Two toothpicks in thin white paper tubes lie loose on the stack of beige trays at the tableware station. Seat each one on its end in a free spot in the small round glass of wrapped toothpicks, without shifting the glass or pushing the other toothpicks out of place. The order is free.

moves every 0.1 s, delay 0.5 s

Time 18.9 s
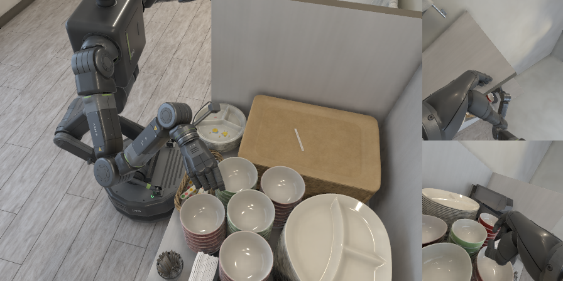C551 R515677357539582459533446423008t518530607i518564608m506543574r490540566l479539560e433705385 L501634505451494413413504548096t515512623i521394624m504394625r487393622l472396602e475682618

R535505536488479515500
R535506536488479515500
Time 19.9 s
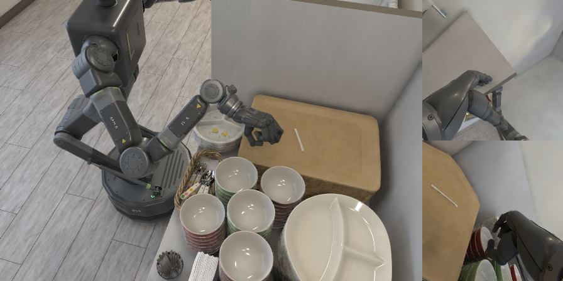C551 R550683393529579446592462494008t518530607i518564608m506543574r490540566l479539560e457694388 L502634505451494413413504548096t515512623i521394624m504394625r487393622l472396602e475682618

R529518531492486510500
R523517525495490506500
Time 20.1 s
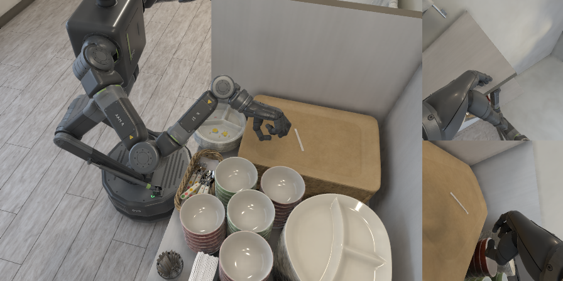C551 R557685401529577443595472510008t518530607i518564608m506543574r490540566l479539560e464692392 L502634505451494413413504548096t515512623i521394624m504394625r487393622l472396602e475682618

R516515518497494504500
R510511511
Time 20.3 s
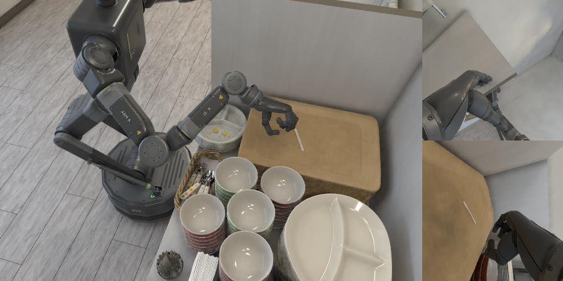C551 R565688409529575441595482524008t518530607i518564608m506543574r490540566l479539560e470690397 L502634505451494413413504548096t515512623i521394624m504394625r487393622l472396602e475682618

R505506505500499500500
hold
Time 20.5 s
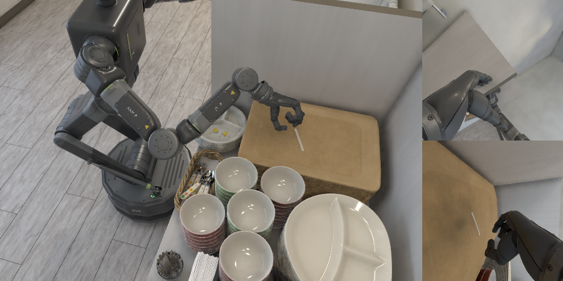C551 R572692416530573438593493536008t518530607i518564608m506543574r490540566l479539560e475688402 L502634505451494413413504548096t515512623i521394624m504394625r487393622l472396602e475682618

hold
hold
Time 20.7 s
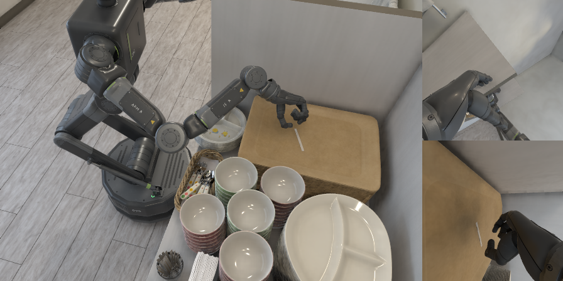C551 R576695421530572438591498542008t518530607i518564608m506543574r490540566l479539560e478688405 L502634505451494413413504548096t515512623i521394624m504394625r487393622l472396602e475682618

hold
hold
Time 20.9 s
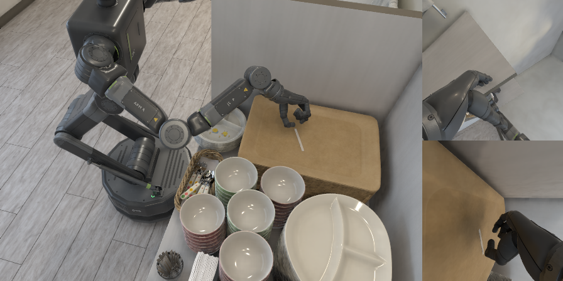C551 R578697423530572438590500543008t518530607i518564608m506543574r490540566l479539560e479688407 L502634505451494413413504548096t515512623i521394624m504394625r487393622l472396602e475682618

R498499499
hold
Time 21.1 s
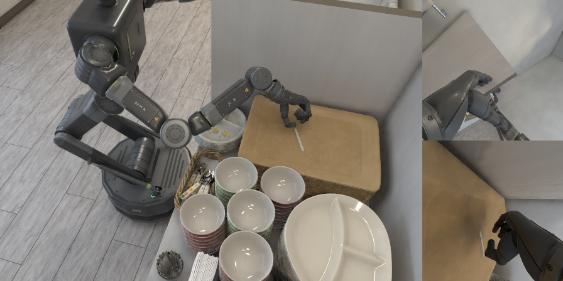C551 R578698423530572438590499544008t518530607i518564608m506543574r490540566l479539560e479688407 L502634505451494413413504548096t515512623i521394624m504394625r487393622l472396602e475682618

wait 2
R499503499
R499508499
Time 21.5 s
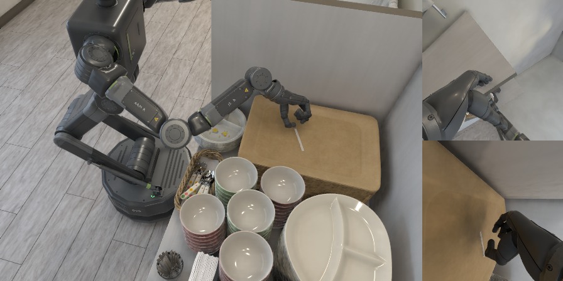C551 R578698423531572438590499544008t518530607i518564608m506543574r490540566l479539560e478688407 L502634505451494413413504548096t515512623i521394624m504394625r487393622l472396602e475682618

R499511499499499500500
R499510499
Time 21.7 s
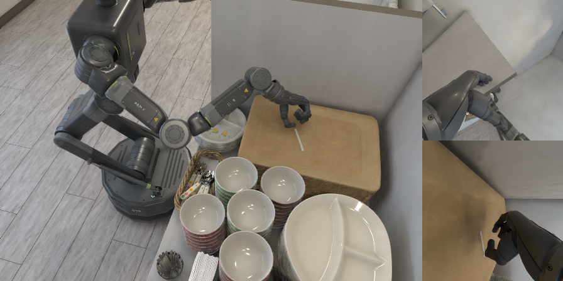C551 R578698423531572438590499543008t518530607i518564608m506543574r490540566l479539560e478688407 L502634505451494413413504548096t515512623i521394624m504394625r487393622l472396602e475682618

R499509499
R499508499
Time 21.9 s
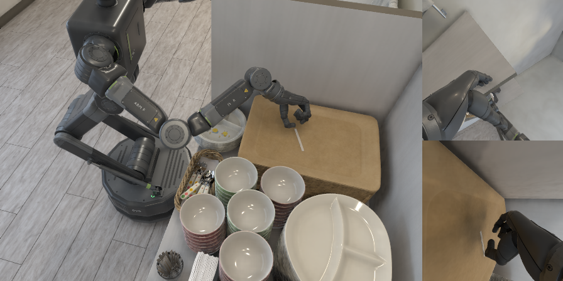C551 R578698423531572438590499544008t518530607i518564608m506543574r490540566l479539560e478688407 L502634505451494413413504548096t515512623i521394624m504394625r487393622l472396602e475682618

R499505500
R499503500
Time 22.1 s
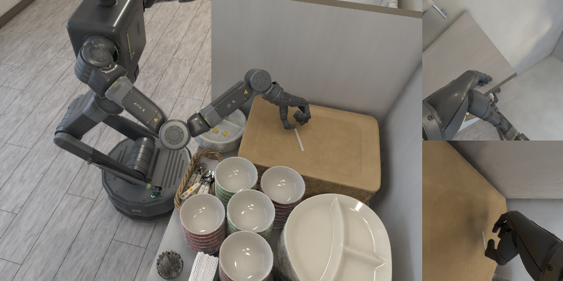C551 R578701423531572438590499544008t518530607i518564608m506543574r490540566l479539560e477690407 L502634505451494413413504548096t515512623i521394624m504394625r487393622l472396602e475682618

hold
hold
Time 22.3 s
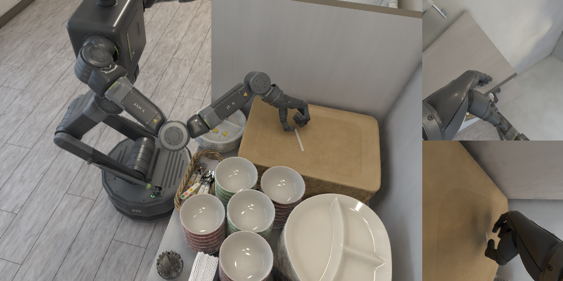C551 R578703423531572438590500544008t518530607i518564608m506543574r490540566l479539560e477690406 L502634505451494413413504548096t515512623i521394624m504394625r487393622l472396602e475682618

hold
R499500499
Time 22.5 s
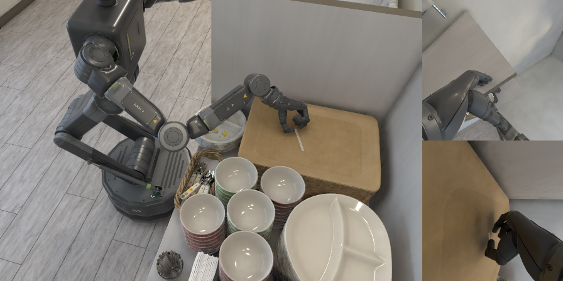C551 R578704422531572438590500544008t518530607i518564608m506543574r490540566l479539560e476691406 L502634505451494413413504548096t515512623i521394624m504394625r487393622l472396602e475682618

hold
R499501499i499499499
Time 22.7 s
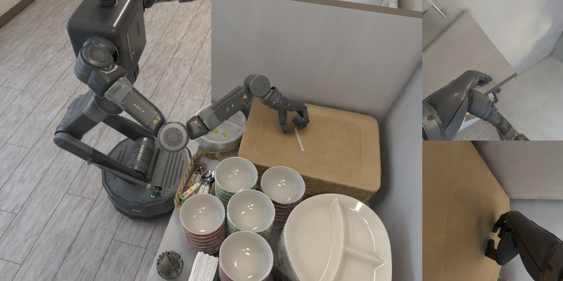C551 R578705423531572438590500544008t518530606i518564608m506543574r490540566l479539560e476691407 L502634505451494413413504548096t515512623i521394624m504394625r487393622l472396602e475682618

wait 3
R499500500t500505500i500495500
hold
hold
Ri501495500
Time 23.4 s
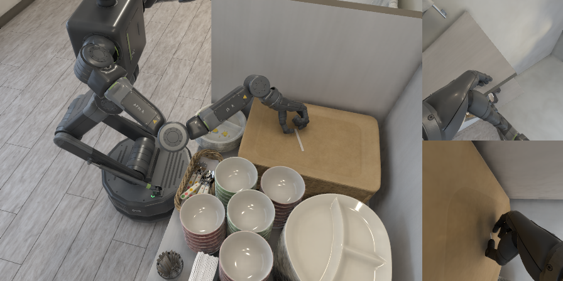C551 R578705422531572438590500544007t517531606i518563607m506543574r490540566l479539560e476691407 L502634505451494413413504548096t515512623i521394624m504394625r487393622l472396602e475682618

hold
Rt500501500i500495500
Rt500502500i500496500
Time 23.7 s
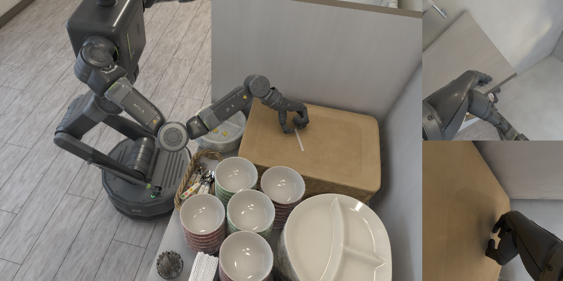C551 R578705423531572438590500544003t517534606i518560608m506543574r490540566l479539560e476691407 L502634505451494413413504548096t515512623i521394624m504394625r487393622l472396602e475682618

Rt500503500i500496500
Ri500496500
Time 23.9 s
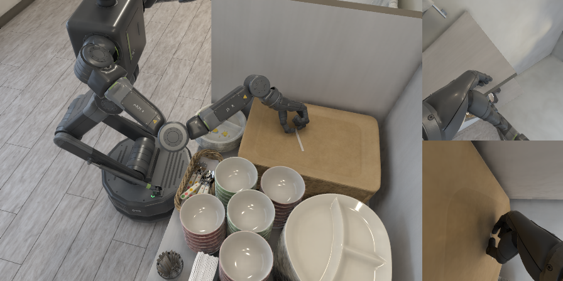C551 R578705423531572438590499544001t517535606i518559608m506543574r490540566l479539560e476691407 L502634505451494413413504548096t515512623i521394624m504394625r487393622l472396602e475682618

Rt500504500
Rt501501499i500499499m500500499r500500499l500500499
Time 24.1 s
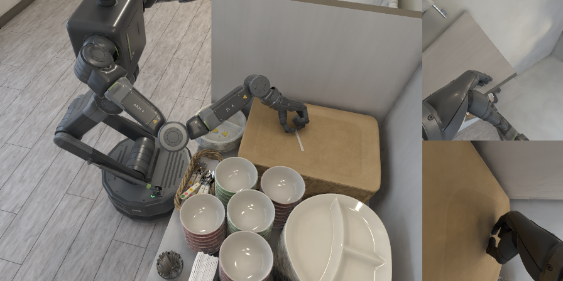C551 R578705423531572438590499544000t517536606i519556607m506543574r490540566l479539560e476691407 L502634505451494413413504548096t515512623i521394624m504394625r487393622l472396602e475682618

Rm500500498r500500498l500500498
Rr500500497
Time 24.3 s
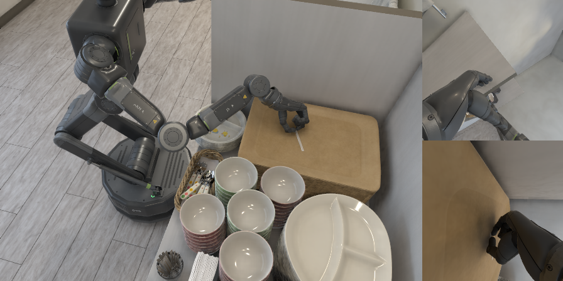C551 R578705423531572438590499544000t517537606i519554608m506543574r490540566l479539560e476691407 L502634505451494413413504548096t515512623i521394624m504394625r487393622l472396602e475682618

Rm500500498l500500498
hold
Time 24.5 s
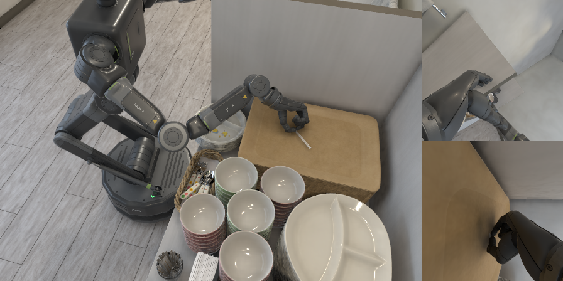C551 R578705423531572438590499544000t517537607i519554608m506543574r490540566l479539560e476691407 L502634505451494413413504548096t515512623i521394624m504394625r487393622l472396602e475682618

hold
hold
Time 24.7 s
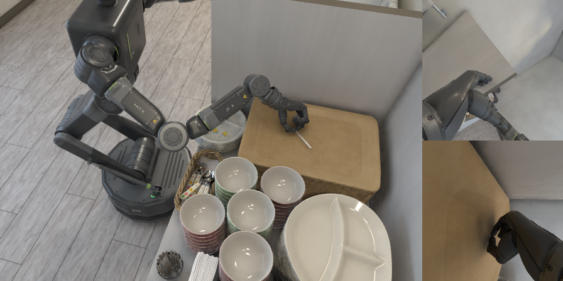C551 R578705423531572438590499544000t517538607i519554608m507543573r490540565l479539559e476691407 L502634505451494413413504548096t515512623i521394624m504394625r487393622l472396602e475682618

hold
hold
hold
